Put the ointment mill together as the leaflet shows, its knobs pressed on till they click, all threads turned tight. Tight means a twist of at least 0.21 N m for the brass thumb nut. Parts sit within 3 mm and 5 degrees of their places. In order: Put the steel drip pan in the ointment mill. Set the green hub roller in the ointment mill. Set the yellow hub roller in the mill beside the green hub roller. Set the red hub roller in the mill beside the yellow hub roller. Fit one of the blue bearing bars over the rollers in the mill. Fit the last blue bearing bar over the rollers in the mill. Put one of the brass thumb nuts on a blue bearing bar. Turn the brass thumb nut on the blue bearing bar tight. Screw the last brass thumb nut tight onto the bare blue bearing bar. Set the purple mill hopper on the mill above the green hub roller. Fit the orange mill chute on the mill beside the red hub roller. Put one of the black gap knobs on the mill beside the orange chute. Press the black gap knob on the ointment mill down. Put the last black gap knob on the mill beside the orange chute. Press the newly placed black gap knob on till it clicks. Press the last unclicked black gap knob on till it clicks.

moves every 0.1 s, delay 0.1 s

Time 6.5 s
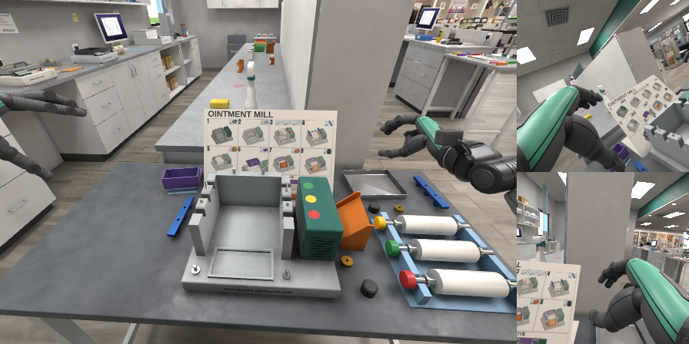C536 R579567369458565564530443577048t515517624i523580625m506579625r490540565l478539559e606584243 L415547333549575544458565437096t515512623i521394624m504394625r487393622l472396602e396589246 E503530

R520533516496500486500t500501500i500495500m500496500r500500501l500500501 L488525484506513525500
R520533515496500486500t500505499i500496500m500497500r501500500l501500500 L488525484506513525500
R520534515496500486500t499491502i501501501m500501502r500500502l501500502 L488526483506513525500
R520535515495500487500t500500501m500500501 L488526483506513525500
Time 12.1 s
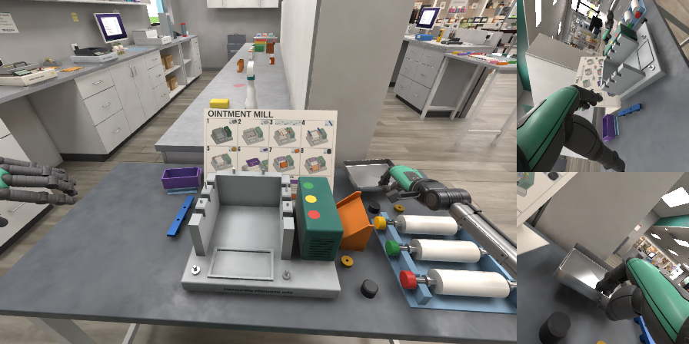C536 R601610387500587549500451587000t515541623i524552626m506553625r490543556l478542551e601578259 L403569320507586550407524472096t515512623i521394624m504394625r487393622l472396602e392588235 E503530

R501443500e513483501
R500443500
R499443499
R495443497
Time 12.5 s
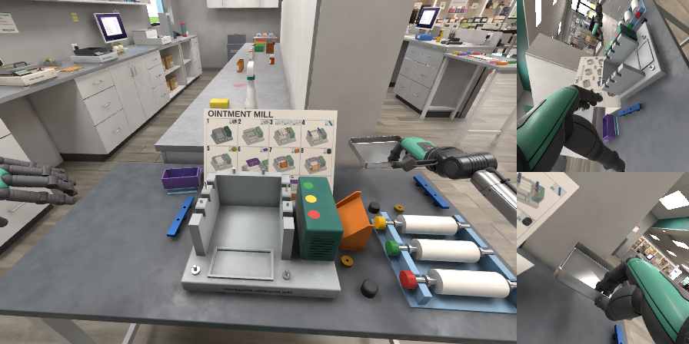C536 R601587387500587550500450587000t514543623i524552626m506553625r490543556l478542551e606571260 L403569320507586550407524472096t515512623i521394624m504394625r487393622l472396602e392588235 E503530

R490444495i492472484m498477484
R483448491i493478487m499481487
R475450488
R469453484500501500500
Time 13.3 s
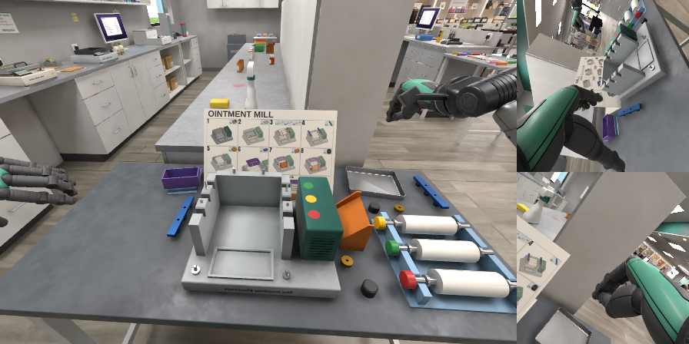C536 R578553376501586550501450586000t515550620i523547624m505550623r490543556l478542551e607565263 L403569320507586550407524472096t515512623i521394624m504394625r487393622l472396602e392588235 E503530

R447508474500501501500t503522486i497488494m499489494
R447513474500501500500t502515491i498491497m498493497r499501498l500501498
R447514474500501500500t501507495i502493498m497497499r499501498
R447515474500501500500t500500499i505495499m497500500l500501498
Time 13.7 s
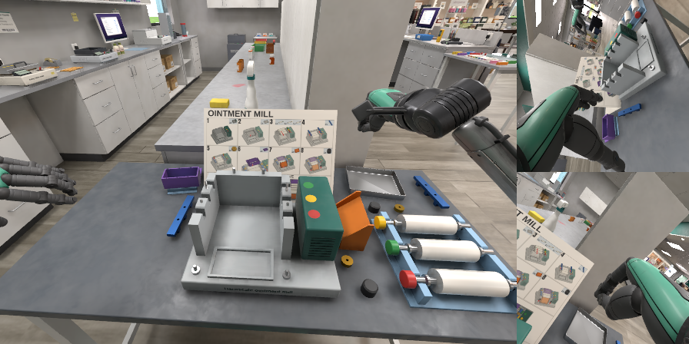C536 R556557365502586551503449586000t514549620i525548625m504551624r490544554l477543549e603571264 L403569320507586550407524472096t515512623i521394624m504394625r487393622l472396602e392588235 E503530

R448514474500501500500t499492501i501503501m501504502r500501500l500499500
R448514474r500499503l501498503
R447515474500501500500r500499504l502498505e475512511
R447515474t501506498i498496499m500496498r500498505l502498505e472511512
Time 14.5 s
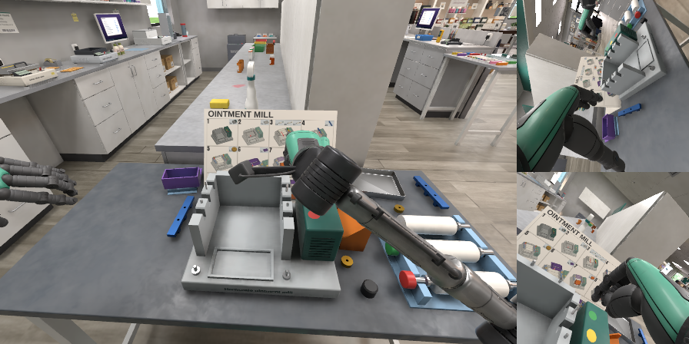C536 R513569344503586552506448585000t516562613i523544623m505541618r490541560l478540555e580581273 L403569320507587550407524472096t515512623i521394624m504394625r487393622l472396602e392588235 E503530

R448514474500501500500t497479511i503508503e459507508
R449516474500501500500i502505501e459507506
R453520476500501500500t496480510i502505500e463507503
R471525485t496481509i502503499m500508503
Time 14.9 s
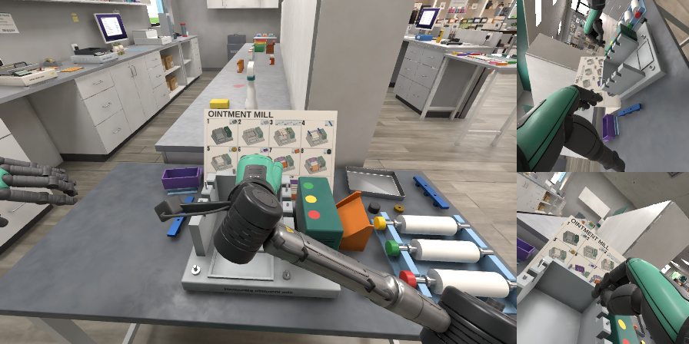C536 R493575334504585552508448585000t516560616i525548624m505543622r490540566l478539559e565585275 L403569320507587550407524472096t515512623i521394624m504394625r487393622l472396602e392588235 E503530

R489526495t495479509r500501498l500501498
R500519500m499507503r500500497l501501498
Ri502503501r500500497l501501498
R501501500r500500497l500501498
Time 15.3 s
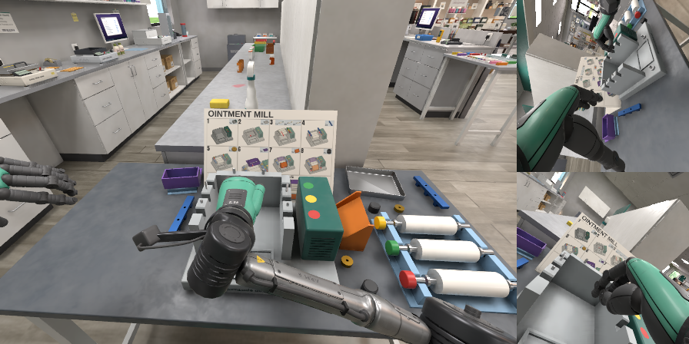C536 R490583333504585552508448585000t516555619i526549623m504545622r490540563l479540557e563587273 L403569320507586550407524472096t515512623i521394624m504394625r487393622l472396602e392588235 E503530

Rr500501498
R502499501
R513496507499501500500l501500499
R526494514t495486504
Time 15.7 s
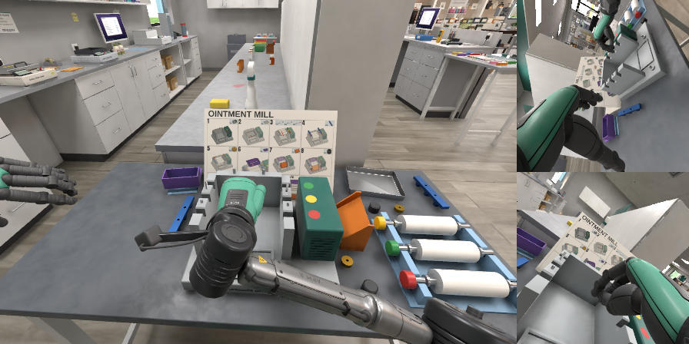C536 R492583334505586551508449585000t516553620i527550623m504545622r490541561l478540556e565587273 L403569320507586550407524472096t515512623i521394624m504394625r487393622l472396602e392588235 E503530

R539492522499502500500t495485504i502502500m499507503r500500501l501499501
R547492526498502500500t495483505i502507502m500511504r500500502l500500502e534492497
R551492528498502501500t495482505i502510501m499514504r500499505l500500502e537490495
R551494528498502501500t495485504i501507501r500499503l500500502e536490493
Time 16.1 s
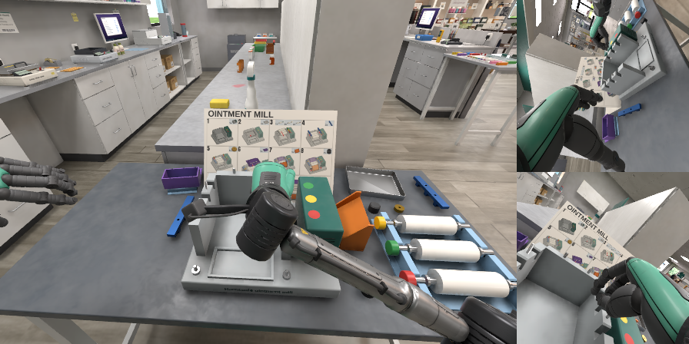C536 R509580343505587549511451586000t513540624i529556624m504554625r490541563l479540557e578584271 L403569320507586550407524472096t515512623i521394624m504394625r487393622l472396602e392588235 E503530

R551497528498502500500t499493501i499505501m500506501r500500502l500500502
R551500529499502500500t501497500i498502501r500500501
R552502529499502500500i497501500l500499501
R552502529499502500500t502499500i498501500m501501500
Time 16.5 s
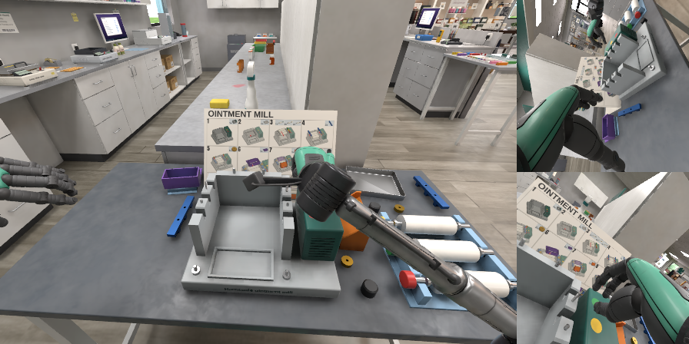C536 R530579355506588547513453587013t512533625i527560625m504560626r490540566l478540559e590581267 L403569320507586550407524472096t515512623i521394624m504394625r487393622l472396602e392588235 E503530

R552503528498502500500i498501500e524488491
R551505528498502500500t501499499m502501499e522488491
R550509528499502500500t501499499e518490492
R549513527499502500500i499501500m501502499e514493492
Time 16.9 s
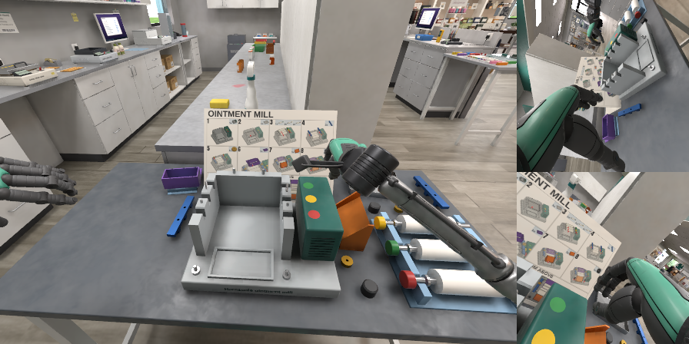C536 R551582366507589544515455588014t513532624i525561625m506561625r490540566l478539559e599577263 L403569320507586550407524472096t515512623i521394624m504394625r487393622l472396602e392588235 E503530

R548519526499502500500t501499500m500501500e511495493
R547523526499502500500t501499500i499502500m500502500e508496494
R546527525499502500500i499501500m500501500
R545528524499502500500t501498500i500501500m500501500
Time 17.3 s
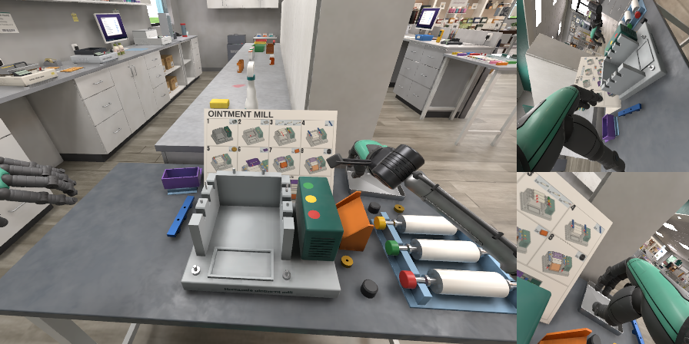C536 R571591377509590542518457588017t515531624i524563625m506563625r490540566l478539559e602575261 L403569320507586550407524472096t515512623i521394624m504394625r487393622l472396602e392588235 E503530

R543531523499502500500
R542533523499502500500t500498500i500502500m500502500
R540534523499502500500
R538533522499502500500t500499500
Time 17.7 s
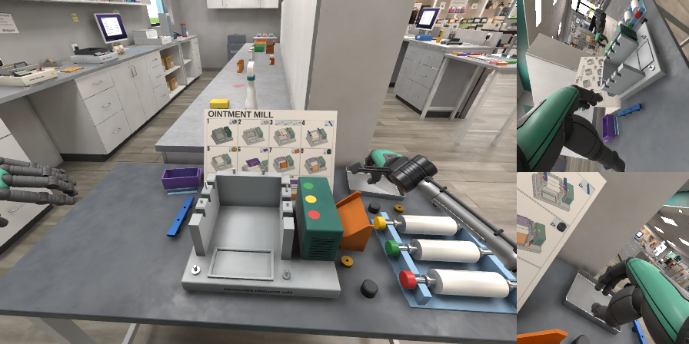C536 R588604386509591540520459589021t515529624i524564625m506565625r490540566l478539559e601575263 L403569320507586550407524472096t515512623i521394624m504394625r487393622l472396602e392588235 E503530

R530528517
R522522512
R510512506500500500500
R503504502
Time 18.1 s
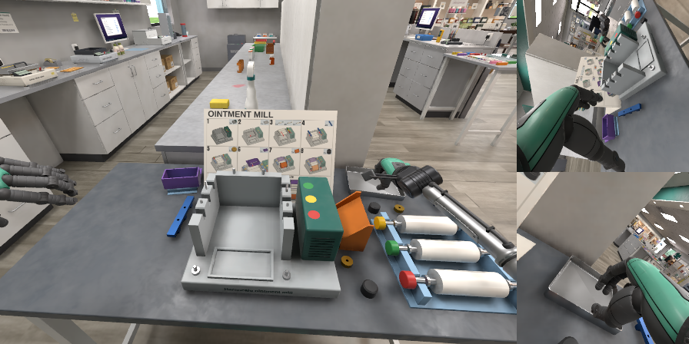C536 R598613391509591539521460589022t515529624i524565625m506565625r490540566l478539559e598574266 L403569320507586550407524472096t515512623i521394624m504394625r487393622l472396602e392588235 E503530

R499500500
hold
R499501500
R500508497
R502515495500499500500
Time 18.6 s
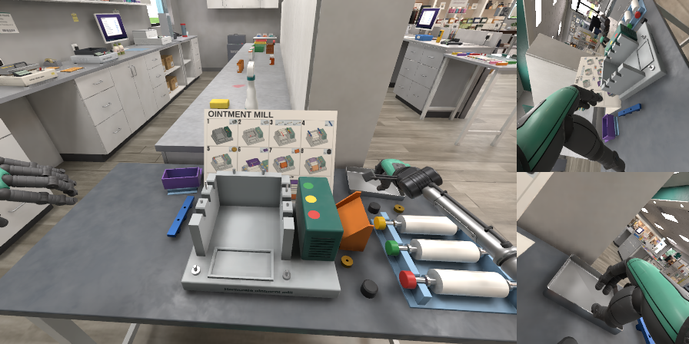C536 R598614391509591539521460589022t515529624i524565625m506565625r490540566l478539559e597575266 L403569320507586550407524472096t515512623i521394624m504394625r487393622l472396602e392588235 E503530

R502520496
R501520499
R500518501
R501514501
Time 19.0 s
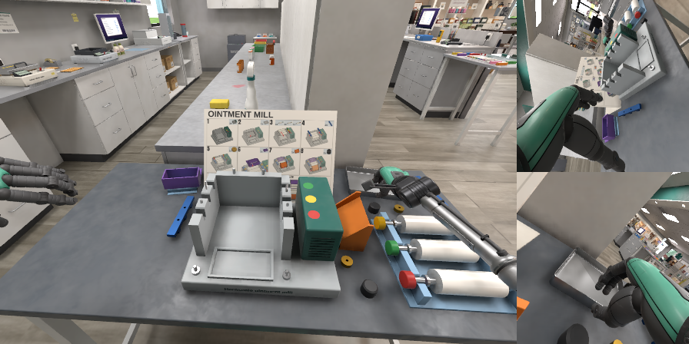C536 R599622390509591539521460589022t515529624i524565625m506565625r490540566l478539559e596577266 L403569320507586550407524472096t515512623i521394624m504394625r487393622l472396602e392588235 E503530

R500507501
R500503500
hold
Rt500501500i500498500m500498500
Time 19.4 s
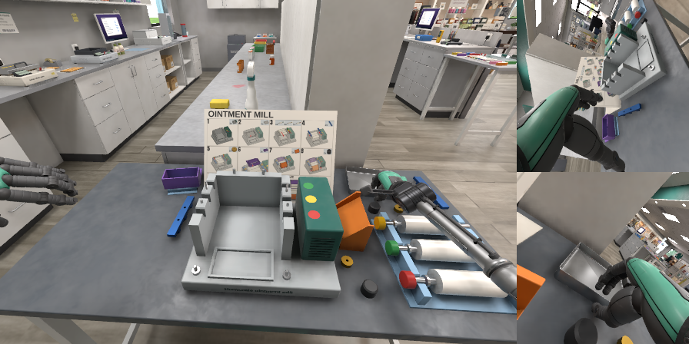C536 R599624391509591539521460589020t515530624i524565625m506565625r490540566l478539559e595577266 L403569320507586550407524472096t515512623i521394624m504394625r487393622l472396602e392588235 E503530

Rt500504500i500496500m500495500
hold
Ri500496500m500495500
Rt500503500i500496500m500495500
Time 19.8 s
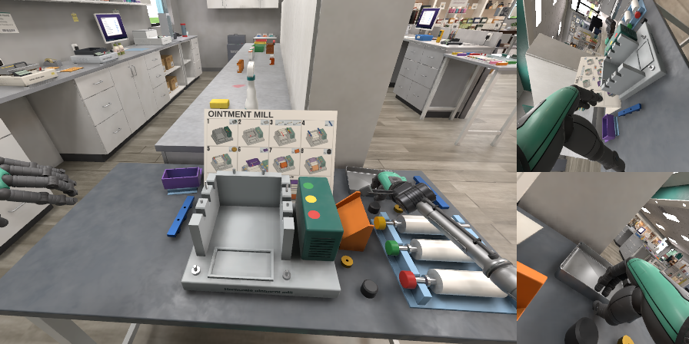C536 R599625390509592539521460589012t515534624i524561625m506560625r490540566l478539559e595578266 L403569320507586550407524472096t515512623i521394624m504394625r487393622l472396602e392588235 E503530

Ri500496500m500495500
Rt500503500i500496500m500495500
Rt500503500i500496500m500495500
Rt500503500i500495500m500495500
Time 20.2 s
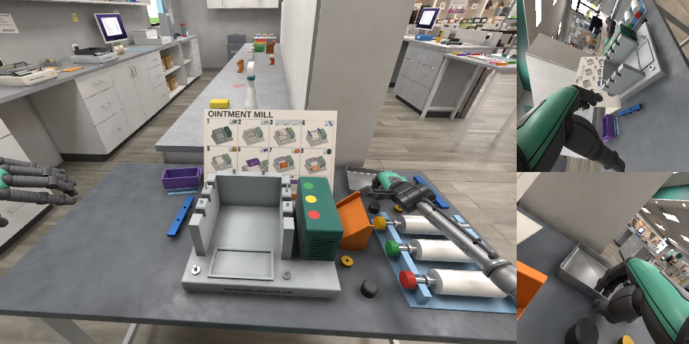C536 R599625390509591539521460589004t515536624i524556625m506554626r490540566l478539559e595578266 L403569320507586550407524472096t515512623i521394624m504394625r487393622l472396602e392588235 E503530

Rt500499500i500495500m500499500
Rt501508498i499497499m500495498
Rt503528487i497488494m499486491r500501498l501501498
Rt507544473i495480488m498478485r500500497
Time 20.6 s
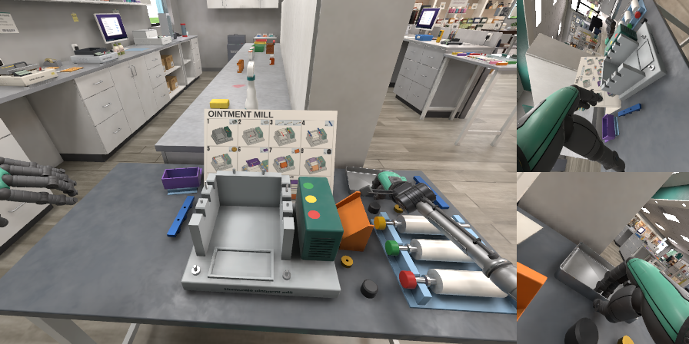C536 R599625390509592539521460589000t515539624i524552625m506552625r490540566l479539559e595578266 L403569320507586550407524472096t515512623i521394624m504394625r487393622l472396602e392588235 E503530

Rt508546467i494477486m498476482r500500497l501500497
Rt508545469m499475483r500500497l500500498
Ri495476486m498475482r500500497l500500498
Rr500500497l500500498
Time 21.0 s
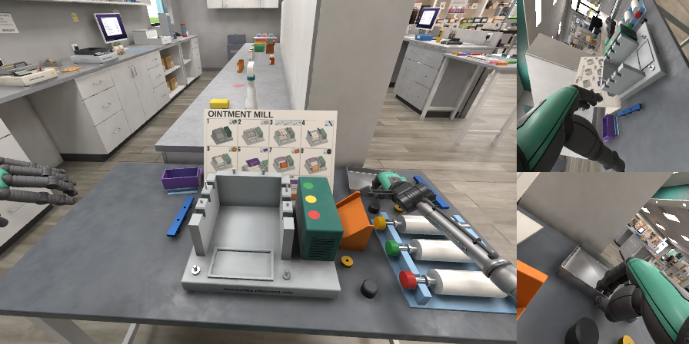C536 R599625390509592539521460589000t515541623i523553625m506552625r490540562l479540556e595577266 L403569320507586550407524472096t515512623i521394624m504394625r487393622l472396602e392588235 E503530

Rr500500497l501501498
hold
Rr500501497l500501498
hold
R501498499
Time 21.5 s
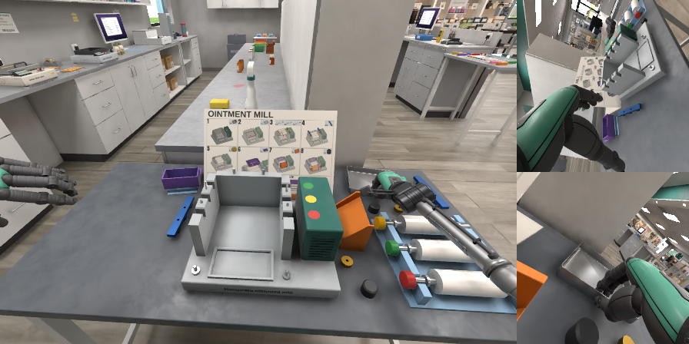C536 R599625390509592539521460589000t515541623i523553625m506552625r491541558l479541552e595577266 L403569320507586550407524472096t515512623i521394624m504394625r487393622l472396602e392588235 E503530

Rt507543470r499501499l500501498
hold
hold
R500491500r500501499
R500483500e508493499
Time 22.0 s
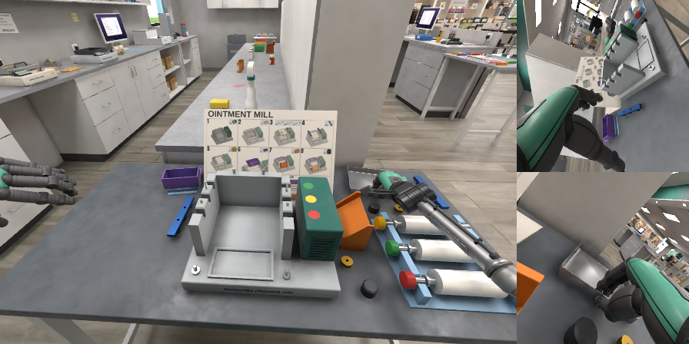C536 R599624390509592539521460589000t515541623i523553625m506552625r490542557l478542551e595577266 L403569320507586550407524472096t515512623i521394624m504394625r487393622l472396602e392588235 E503530

R500476500
R500476499
R500477500
R500481500
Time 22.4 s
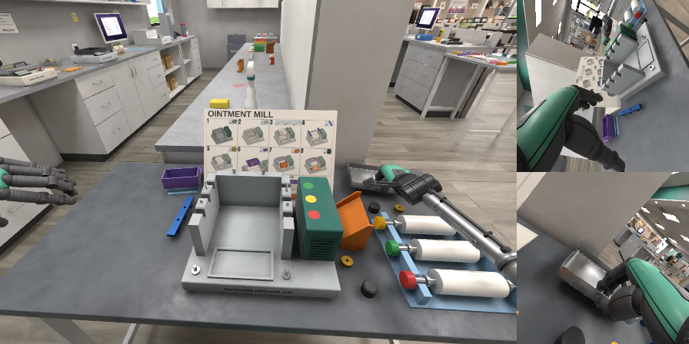C536 R599616390509592539521460589000t515541622i523553625m506552625r490542556l478542551e599574265 L403569320507586550407524472096t515512623i521394624m504394625r487393622l472396602e392588235 E503530

R500488500
R500494499
hold
hold
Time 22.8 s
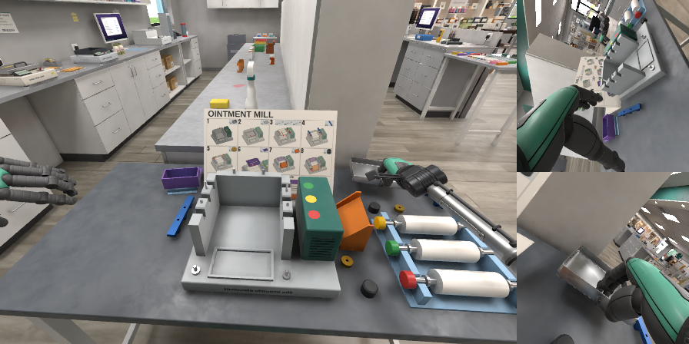C536 R599612390509592539521460589000t515541622i523553625m506552625r490542556l478542551e599573265 L403569320507586550407524472096t515512623i521394624m504394625r487393622l472396602e392588235 E503530

R500484500501500499500
R500468500
R500452500t507542471m497474481r500501500
R499447499
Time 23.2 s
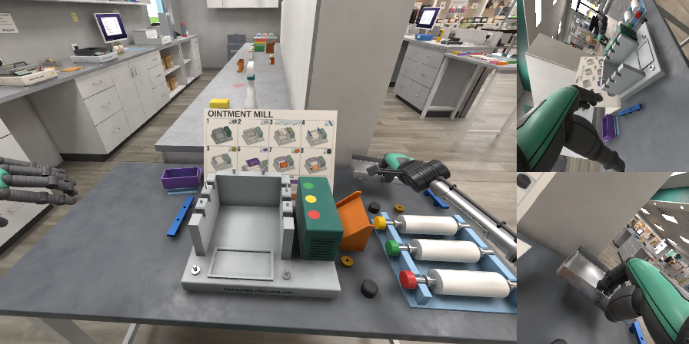C536 R599604390510591539520459589000t515542622i523553625m506552625r490542556l478542551e602570265 L403569320507586550407524472096t515512623i521394624m504394625r487393622l472396602e392588235 E503530

R495442497
R490441494e509481503
R482442490501499500500
R476443487
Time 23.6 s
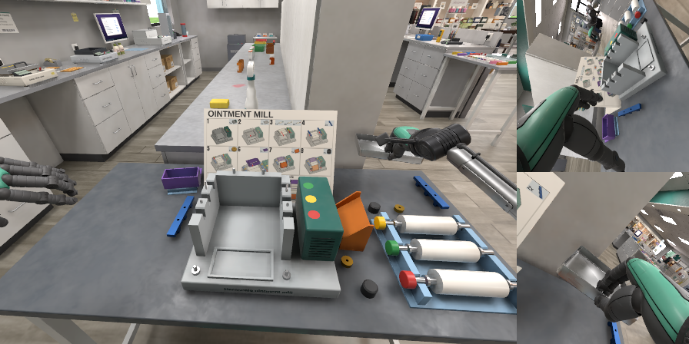C536 R596581389510591540520459589000t516542622i523553625m506552625r490543556l478542551e605563267 L403569320507586550407524472096t515512623i521394624m504394625r487393622l472396602e392588235 E503530

R472444485501499500500
R471444484501499500500
R468449483501498500500t506542472
R464456481501498500500
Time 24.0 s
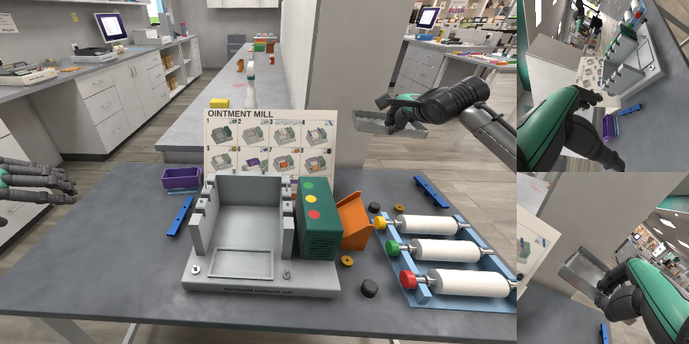C536 R585558383509591541519458589000t516542622i523553625m506552625r490543556l478542551e605558269 L403569320507586550407524472096t515512623i521394624m504394625r487393622l472396602e392588235 E503530

R456473477501498500500e497493506
R449490473501497500500
R445504471501497500500
R444510470501497500500
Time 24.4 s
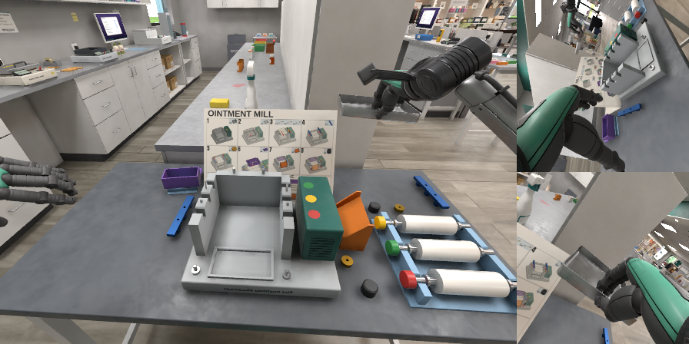C536 R567549373508590542515457589000t515542622i523553625m506552625r490543556l478542551e603558271 L403569320507586550407524472096t515512623i521394624m504394625r487393622l472396602e392588235 E503530

R445515471501497500500
R446517471501497500500
R446518471501497500500e484511507
R446517471501497500500m497473480e481510509
